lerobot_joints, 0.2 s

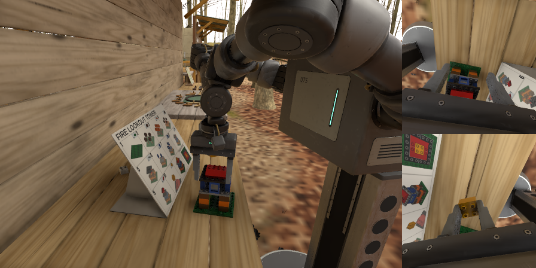R joints 107 36 -114 139 -71 -2 86, 374 -241 863, 1 0 -100, -97 -23 0, 31. L joints 115 9 -110 112 -66 16 80, 452 65 931, 1 -1 -100, 93 -37 1, 73. Torso joints 661. Base. Camera 583 561 1237, -18 -92 -34, -98 19 1
{"right_j1.pos": 106.8, "right_j2.pos": 36.0, "right_j3.pos": -114.3, "right_j4.pos": 138.6, "right_j5.pos": -70.7, "right_j6.pos": -1.7, "right_j7.pos": 86.3, "right_grip.pos": 28, "left_j1.pos": 114.5, "left_j2.pos": 9.2, "left_j3.pos": -110.0, "left_j4.pos": 112.1, "left_j5.pos": -65.9, "left_j6.pos": 16.2, "left_j7.pos": 80.3, "left_grip.pos": 66, "t1.pos": 661.2, "forward.pos": 0.0, "left.pos": 0.0, "turn_left.pos": 0.0}

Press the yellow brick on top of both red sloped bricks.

{"right_j1.pos": 109.1, "right_j2.pos": 29.6, "right_j3.pos": -111.8, "right_j4.pos": 136.7, "right_j5.pos": -69.9, "right_j6.pos": 3.1, "right_j7.pos": 81.7, "right_grip.pos": 0, "left_j1.pos": 114.5, "left_j2.pos": 14.6, "left_j3.pos": -112.4, "left_j4.pos": 112.5, "left_j5.pos": -66.2, "left_j6.pos": 15.6, "left_j7.pos": 74.8, "left_grip.pos": 66, "t1.pos": 660.4, "forward.pos": 0.0, "left.pos": 0.0, "turn_left.pos": 0.0}
